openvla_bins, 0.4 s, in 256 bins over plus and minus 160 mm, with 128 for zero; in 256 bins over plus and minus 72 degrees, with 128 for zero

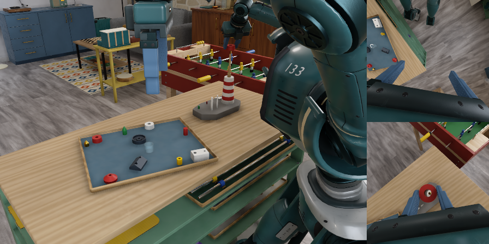R 207 -336 1373, -10 51 85, 97 -13 20, 41. L -44 -83 541, 1 89 45, -6 45 -89, 110. Base. Camera 622, -1 -89 -45

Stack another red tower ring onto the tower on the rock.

129 172 151 128 128 128 72 128 128 128 128 128 128 255 128 128 128
